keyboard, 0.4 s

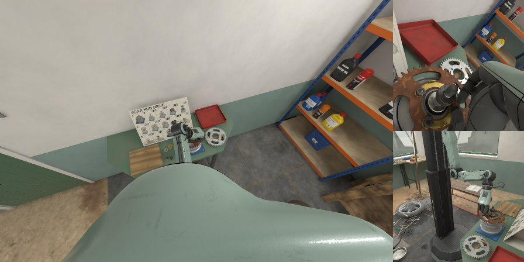R -13 843 460, -8 100 -4, 85 9 51, 5, tips 22 38 129, 25 73 131, 8 52 82, -14 49 73. Base. Head -14 58. Camera 993, 0 84 53, 100 0 0

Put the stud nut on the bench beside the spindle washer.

> a3 f4 s2 e33 x1 middle 0 1 6 ring 0 0 3
